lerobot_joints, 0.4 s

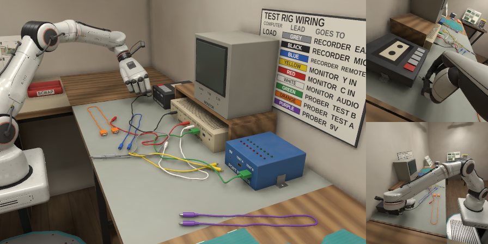R joints -37 36 70 -71 105 106, 673 258 33, 28 2 -96, 0 -100 -2, 0, tips 25 52 154, 26 78 156, 9 64 88, -14 61 79, -31 60 72. Torso joints 355. Base. Camera 223 -1093 519, 39 83 -40, 90 -43 0
{"j1.pos": -36.7, "j2.pos": 36.3, "j3.pos": 69.9, "j4.pos": -70.6, "j5.pos": 105.0, "j6.pos": 105.8, "grip.pos": 0, "thumb_x.pos": 24.6, "thumb_y.pos": 52.5, "thumb_z.pos": 154.4, "index_x.pos": 26.1, "index_y.pos": 77.7, "index_z.pos": 156.4, "middle_x.pos": 9.5, "middle_y.pos": 64.0, "middle_z.pos": 87.9, "ring_x.pos": -14.2, "ring_y.pos": 61.3, "ring_z.pos": 78.8, "little_x.pos": -31.4, "little_y.pos": 59.8, "little_z.pos": 71.5, "t1.pos": 355.0, "forward.pos": 0.0, "left.pos": 0.0, "turn_left.pos": 0.0}

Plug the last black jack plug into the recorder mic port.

{"j1.pos": -35.6, "j2.pos": 38.4, "j3.pos": 65.8, "j4.pos": -70.3, "j5.pos": 108.2, "j6.pos": 100.0, "grip.pos": 0, "thumb_x.pos": 27.9, "thumb_y.pos": 63.4, "thumb_z.pos": 148.5, "index_x.pos": 28.4, "index_y.pos": 67.6, "index_z.pos": 150.4, "middle_x.pos": 9.5, "middle_y.pos": 64.0, "middle_z.pos": 88.7, "ring_x.pos": -14.4, "ring_y.pos": 61.4, "ring_z.pos": 78.6, "little_x.pos": -30.5, "little_y.pos": 59.8, "little_z.pos": 72.3, "t1.pos": 355.0, "forward.pos": 0.0, "left.pos": 0.0, "turn_left.pos": 0.0}
